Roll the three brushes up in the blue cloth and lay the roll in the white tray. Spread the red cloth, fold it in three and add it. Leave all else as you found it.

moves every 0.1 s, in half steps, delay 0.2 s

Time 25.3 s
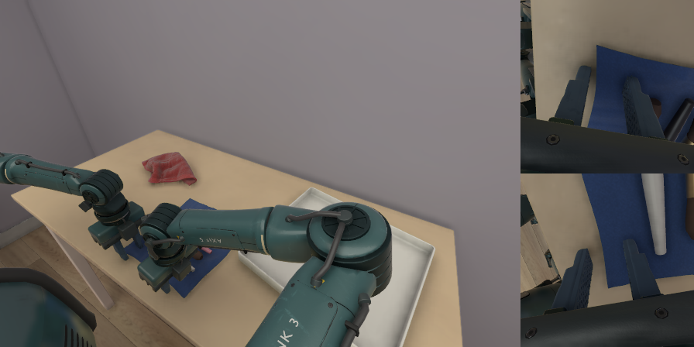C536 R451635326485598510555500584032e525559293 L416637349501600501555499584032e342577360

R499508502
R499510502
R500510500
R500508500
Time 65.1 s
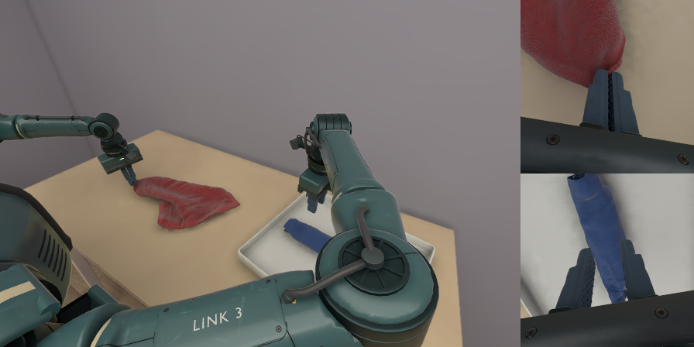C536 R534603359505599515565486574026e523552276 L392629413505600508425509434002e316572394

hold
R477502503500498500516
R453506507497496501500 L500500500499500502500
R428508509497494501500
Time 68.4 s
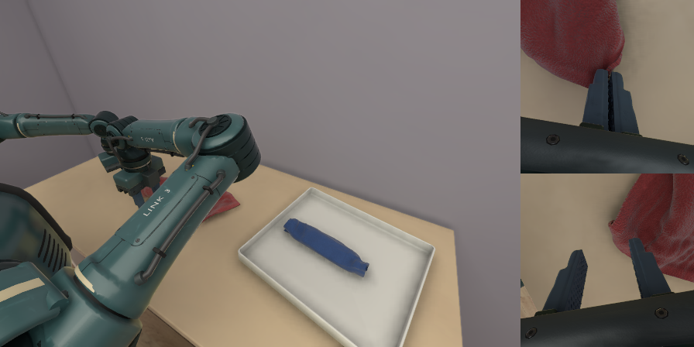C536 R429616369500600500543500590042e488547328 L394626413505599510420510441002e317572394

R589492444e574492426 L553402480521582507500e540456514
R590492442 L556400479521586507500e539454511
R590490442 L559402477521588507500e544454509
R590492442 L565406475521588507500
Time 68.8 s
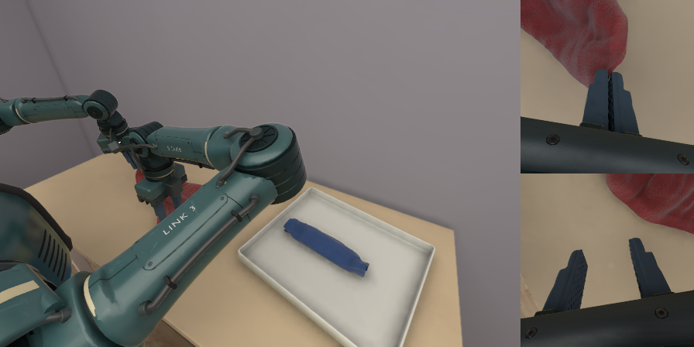C536 R447614358500600501543499590042e502544315 L404607409509597521401510495002e324564397

R590492442 L571412469524588511500
R589492444498500499500 L577420463525586512500
R589492444 L581426458525586514500
R590490442e528516396 L584428457525586514500e578454494
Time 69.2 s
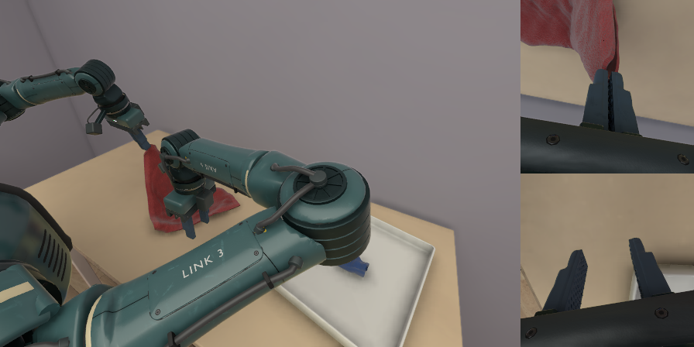C536 R466612345499600501543500590042e516546294 L419587402518594528419498558002e335555399

R591490441e520518395 L585428458525586514500e577452487
R590492442499500497500 L584428457525586514500
R587492445 L584432457525586514500
R583492448 L583434459526586514500
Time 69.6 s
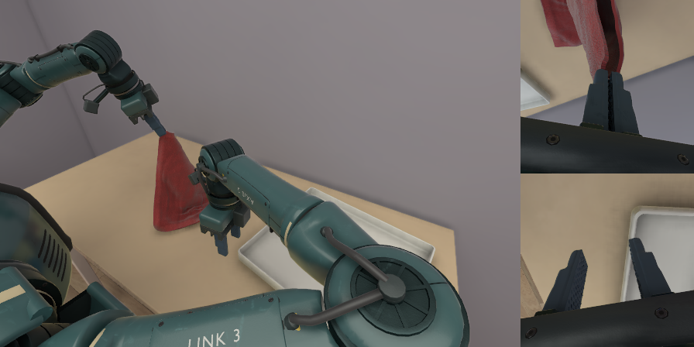C536 R486610333499600500543500590042e524550271 L437570393527591531472477593002e352545398

R568494458498500499500 L579438462533584515500
R546496471 L576442464537580515500e565462464
R523496484 L574444468541580517500e560462460
R507498494 L573446470541580517500e557470458
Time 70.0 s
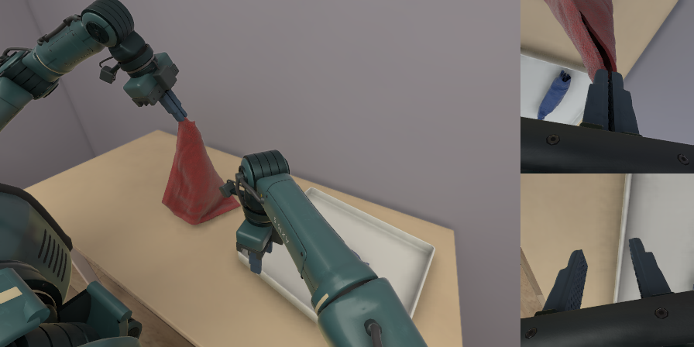C536 R502609323499600500542500591042e524557252 L455556384535589531535458584002e369538393

L573448470541580517500e555476457
L568452472541578517500e547480460
L540478481533564515500e527490479
L505510498522546514500
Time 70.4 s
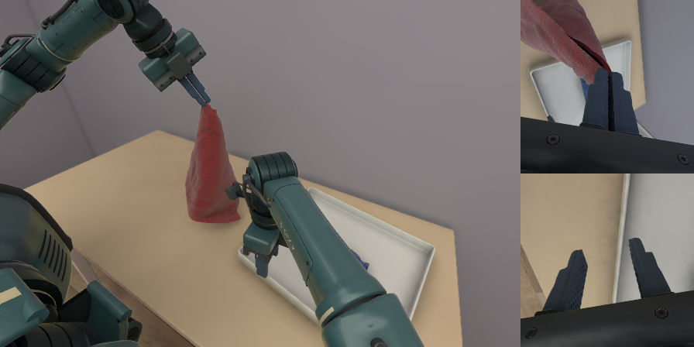C536 R504608321500600500542500591042e524558249 L471545377542584533578448534002e382530383

L463546518509522515500
L434574529500506515500
L421586532497500516500
L419588533497498516500e438538544
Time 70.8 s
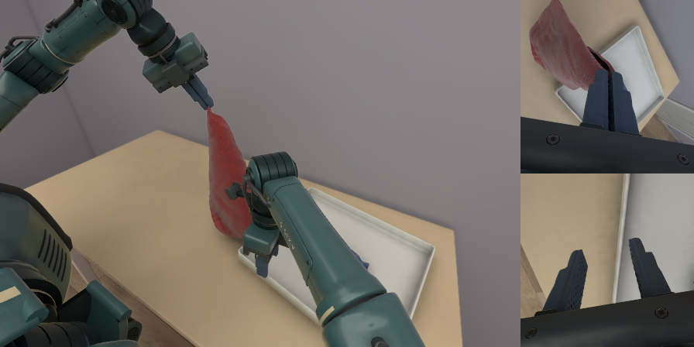C536 R504608321500600500542500591042e524558249 L469549378542585532589455504002e383531384

L421586534497498516500e437536537
L419584533496498518500
L421584534496498518500
L421584532497498516500
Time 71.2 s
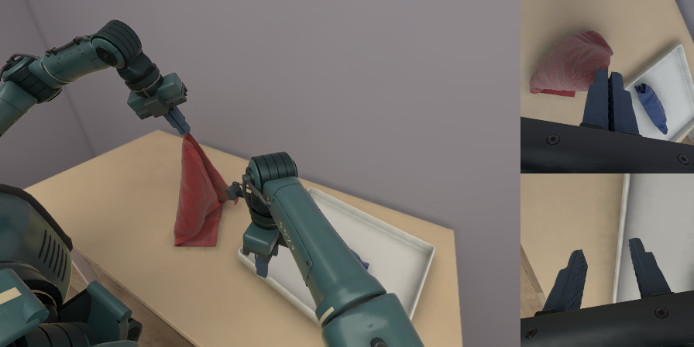C536 R504608321500600500542500591042e524558249 L452569385531590531594465506002e369540394

L421582532497498516500
L425578534496498514500
L430572534492498512500e436538510
L432568533491500509500e434534505
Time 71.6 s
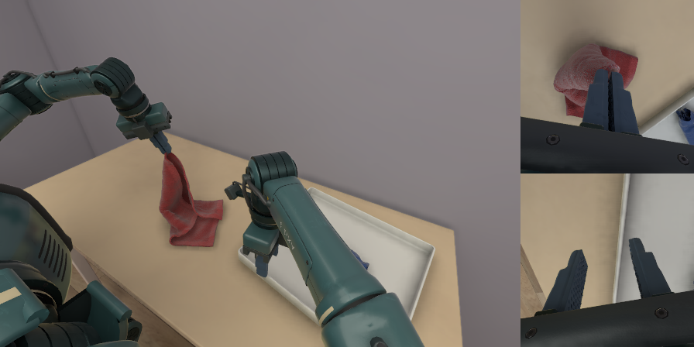C536 R504608321500600500542500591042e524558249 L434587393520594529597477508002e356550399

L435564532490500507500e434534500
L437564532490500507500
L436562534490500508500
L436562534490500508500
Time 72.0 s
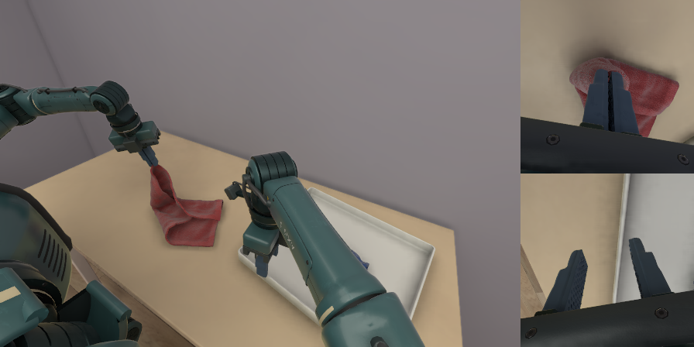C536 R504608321500600500542500591042e524558249 L420602400514596523598483510002e341558401

L437564532490500507500
L437562532490500507500
L437562532490500507500
L439560532490500507500
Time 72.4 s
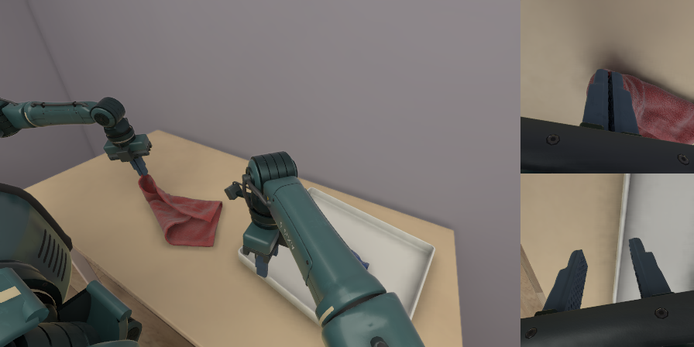C536 R504608321500600500542500591042e524558249 L406616407509598515599489511002e327566399

L449548525493500506500
L463534518496500505500
L481518509
hold
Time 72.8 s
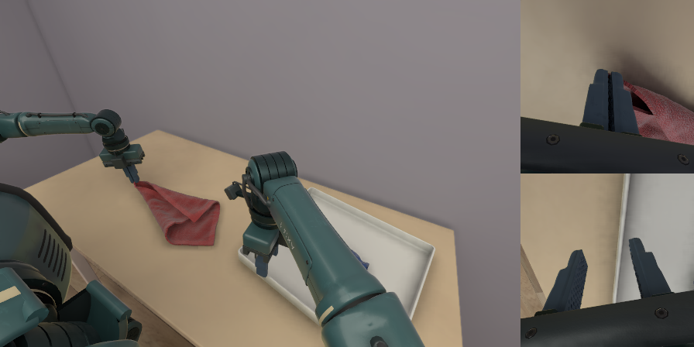C536 R504608322500600500542500591042e524558249 L394627413505600508599494511002e318571395

hold
hold
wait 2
R482504516500496500494
R462506535500492500500
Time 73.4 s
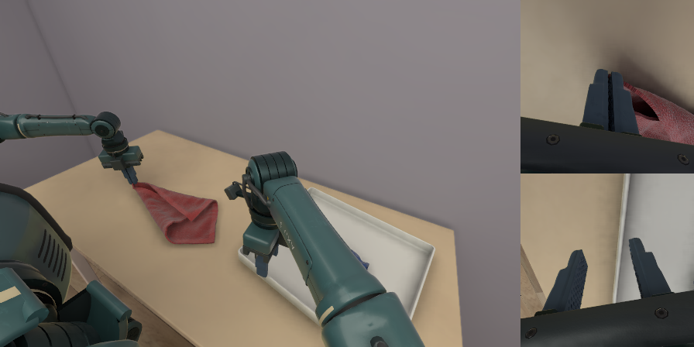C536 R504608321500600500542500591042e524558249 L392629414505600508599495511002e316572394

R443508553500486500500e502466572
R430510562500482500500e499464588
R422512570500480500500 Le502494501
R419512571502480501500
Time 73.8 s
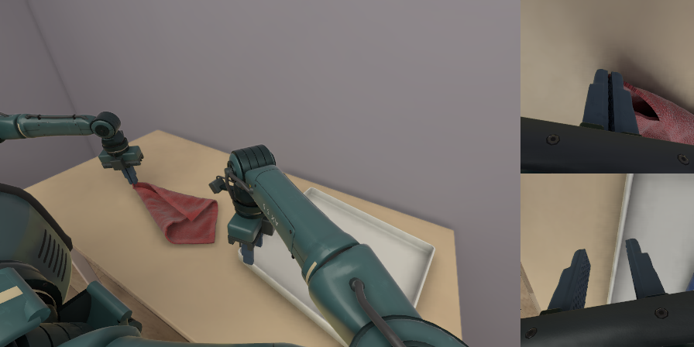C536 R495610330500600500535500594036e524554259 L392629414505600508599495511002e316572394

R419512571502480501500
R422512570499480502500
R421512571501480503500
R422512570502482501500
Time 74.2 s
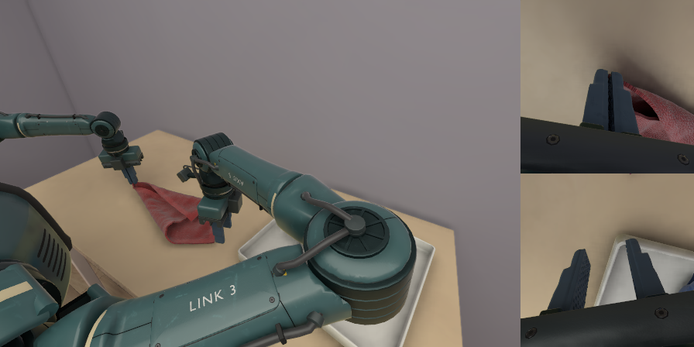C536 R477612345500600499521500598036e521549282 L392629414505600508599494511002e316571394

R420512569502482501500e448494593
R420512569500480500500
R424510569502480501500
R430510562502482501500
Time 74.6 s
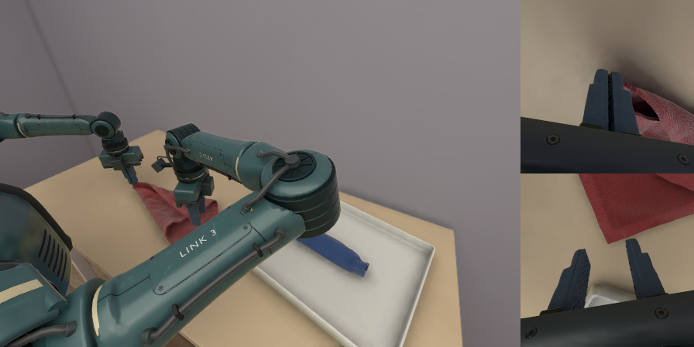C536 R460615361500600499506501600036e512548305 L392629414505600508599495511002e316572394

R444508549502486501500
R460506534500490500500
R481502518
R495500506
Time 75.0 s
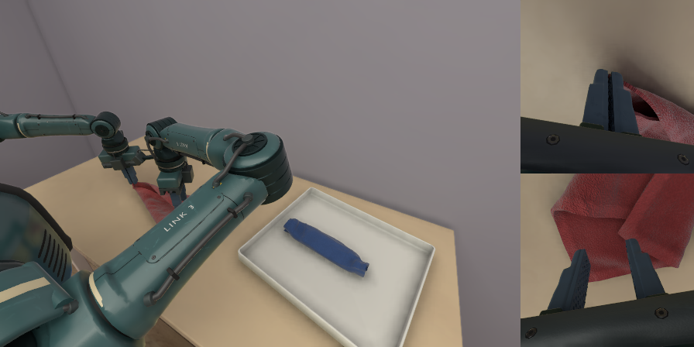C536 R446617373500600500494500600036e499550320 L392629414505600508599495511002e316572394

R500500500502500501500
hold
hold
R510516507500510500496
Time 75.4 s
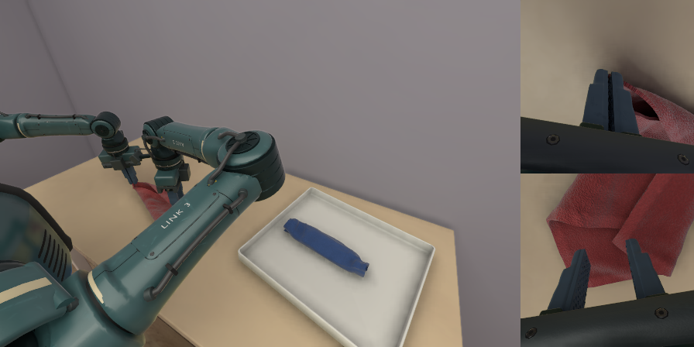C536 R444617374500600500493500600036e497551323 L392629414505600508599494511002e316572394

R521534512500520500500
R523546513500524500500
R519550511502522501500
R510552507500514500500
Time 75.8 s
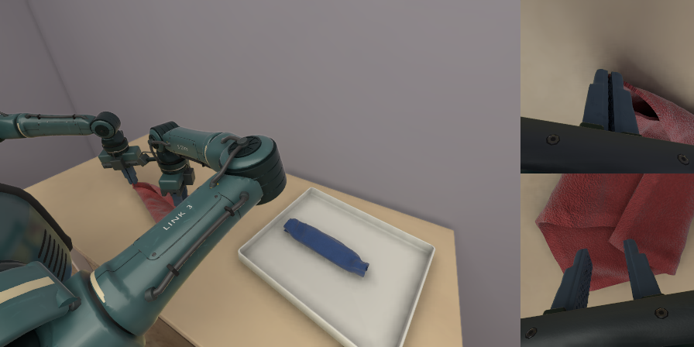C536 R447622376500600500502500600032e497553323 L392629414505600508599494511002e316572394

R504548502
R500542500
R500536500e498512504
R500522500
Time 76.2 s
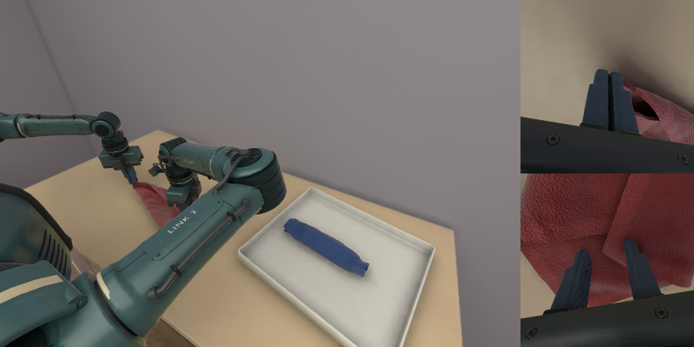C536 R449633377500600500511500599032e498558324 L392629414505600508599494511002e316572394

hold
hold
R500504500500500500474
hold
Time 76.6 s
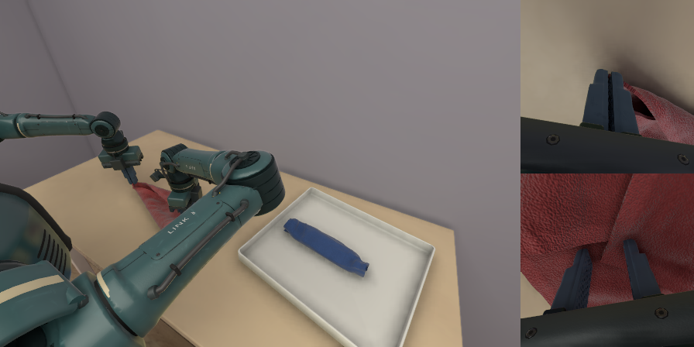C536 R449636377500600500511500599032e497560325 L392629414505600508599494511002e316572394

hold
hold
hold
hold
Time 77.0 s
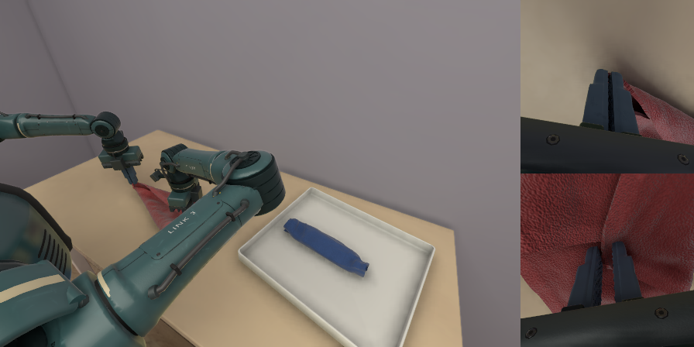C536 R449636378500600501511499599008e497560325 L392629414505600508599494511002e316572394

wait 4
R500500496
R502486496
R501470498
R500456500
R500452500
